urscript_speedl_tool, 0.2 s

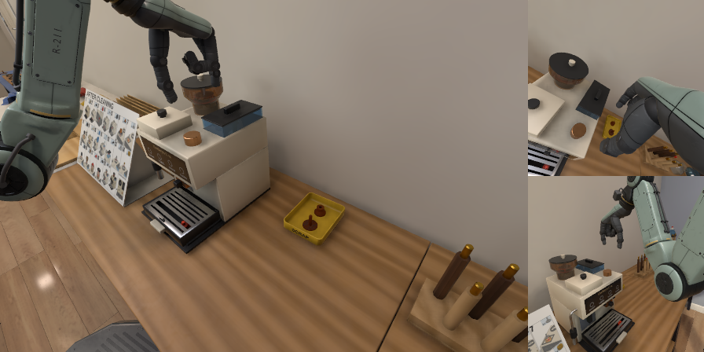R -149 166 529, 3 100 2, 74 -4 67, 54, tips 19 6 149, 19 105 150, 8 53 90, -13 48 80. Camera 1309, -3 60 80, 100 6 0

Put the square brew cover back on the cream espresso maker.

halt
